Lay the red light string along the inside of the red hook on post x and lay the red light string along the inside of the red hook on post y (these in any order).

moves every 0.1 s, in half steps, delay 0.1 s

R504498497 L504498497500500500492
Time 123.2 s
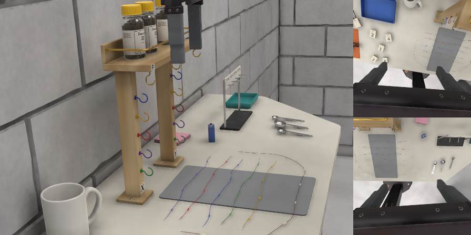C517 R548523552500600500524500597110e621439567 L503537452500600500524500597110e535459385

L506504506500506500500
L511514517500518500482e500488521
L517522527500528500500e503480531
L522524535500532500471e503480536
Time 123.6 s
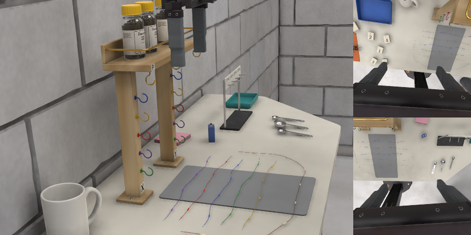C517 R548523552500600500524500597110e621439567 L504539454500600500533500594104e535458387

L523526537500534500500e498490538
R501498498 L520526538502536501488e493500537
L519530536502536501500e492506536
L519528536500536500489
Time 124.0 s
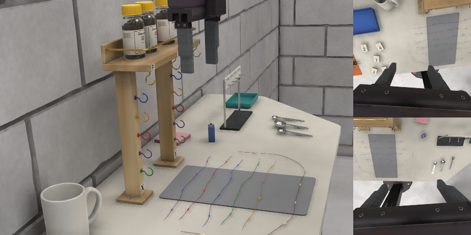C517 R548523552500600500524500597110e621439567 L508545463500600500557500582070e534456395

L520528538500536500500
L520528538502536501489
L518528537502536501500
L517528536500536500489
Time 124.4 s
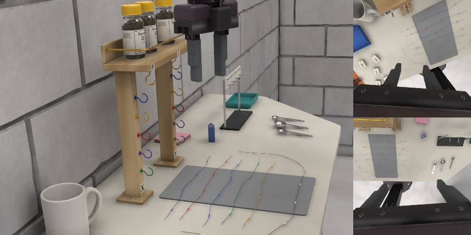C517 R547523552500600500524500597110e621439567 L512552472500600500578500563048e533457403

L518526539500536500500
L518528539500536500492
L516528538502536501500e503508545
L516526538502536501500e505508546
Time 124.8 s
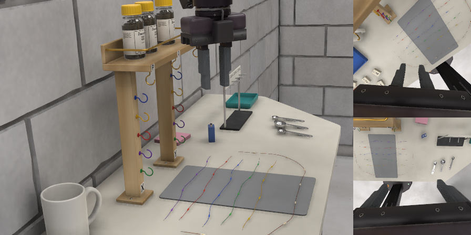C517 R548523552500600500524500597110e621439567 L515559482500600499592500539029e532460413

L516526538500534500500e505512546
L516528538501534498500e506516549
L513528539502536501500e508514548
L513528539502536501500
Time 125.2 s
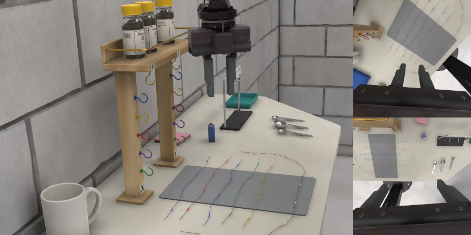C517 R548523552500600500524500597110e621439567 L518565491500600500599500512029e533462423

L513528539500536500500
L513526539500536500500
L510524535502532501500
L510520528502526501500
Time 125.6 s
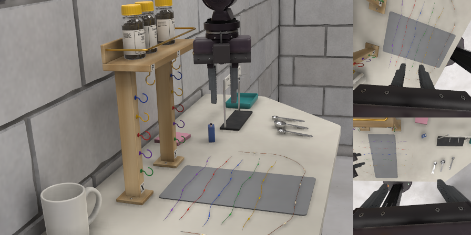C517 R548523552500600500524500597110e621439567 L520571500500600500599500484029e536465434

L508512515500516500500
hold
hold
L502498496502500501500
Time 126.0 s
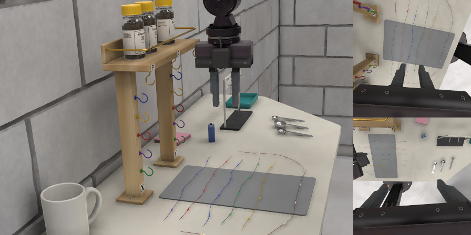C517 R548523552500600500524500597110e621439567 L521574504500600499597500475029e537467439

hold
hold
R503506499e494508499 L501506498e499516502
R503518499e494520499 L502518496e499530502
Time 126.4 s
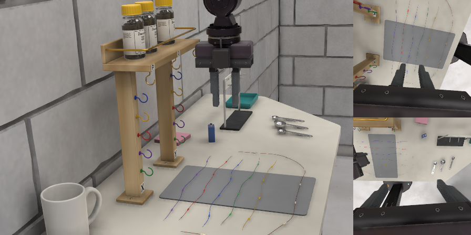C517 R548523552500600500524500597110e621439567 L521574504500600500597500475029e537467438

R502532496e494534499 L502530496e499538502
R500542496e493540501 L502542496e500546504
R502550496e492544502 L502552496e499552506
R502544496e493542501 L501546498e502548505
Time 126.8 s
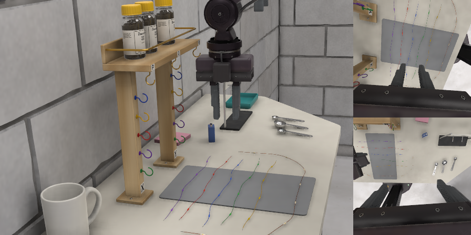C517 R548530552500600500524500597110e621445567 L521581504500600500597500475029e537475438

R502542496e494542499 L501540498e502544505
R502538496e494540499 L502538496e501544503
R505538496e496540500 L502538496e501544503
R502538496e496540500 L502538496e500544504
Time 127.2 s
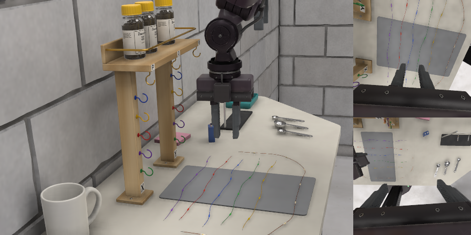C517 R548541552500600500524500597110e621455568 L521592504500600500597500475029e537485438

R502538496e494540499 L502538496e502544505
R502536496e494540499 L501538498e503542504
R502536496e494540499 L501538498e503542504
R501536498e495540497 L502536496e501542503
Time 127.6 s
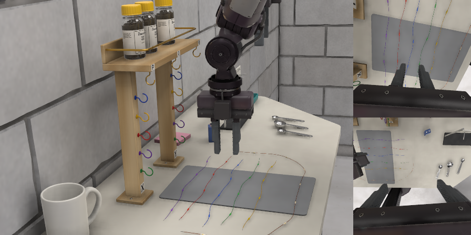C517 R548550552500600500524500597110e621464568 L521601504500600500597500475029e537494438

R501540498e494542499 L502540496e501546503
R502538496e494540499 L502538496e501544503
R502530496e497536496 L501530498e501538503
R504516497e498524495 L501516498e504526502
